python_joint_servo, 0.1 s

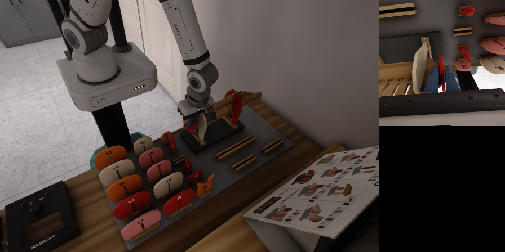R joints -27 35 120 7 34 22, 425 202 929, -17 -1 -99, -2 -100 1, 12. Torso joints 591. Base. Camera 853 -107 1495, -55 38 -74, 55 84 3
arm.servo_j([-0.469, 0.608, 2.093, 0.122, 0.602, 0.387])
arm.gripper.move(0.012)
torso.move(0.591)
base.move(0.000, 0.000, 0.000)

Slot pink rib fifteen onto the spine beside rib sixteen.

arm.servo_j([-0.468, 0.597, 2.092, 0.119, 0.613, 0.390])
arm.gripper.move(0.020)
